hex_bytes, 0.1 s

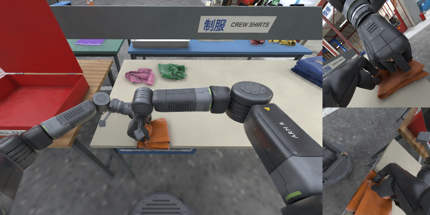R -69 510 266, 42 91 0, -91 42 0, 3, tips 14 36 125, 21 52 125, 6 55 124, -13 49 122, -27 49 110. L -70 510 359, 50 87 0, -87 50 1, 0, tips 16 -38 124, 22 -53 126, 4 -53 128, -13 -47 122, -28 -49 109. Base. Head 0 45. Camera 1354, 0 75 66, 100 0 0

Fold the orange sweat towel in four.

7FF80C80D800800800FFF800800800800800800800800800800800800800800800800812807800800800FFF800800800800800800800800800800800800800800800800800800800800
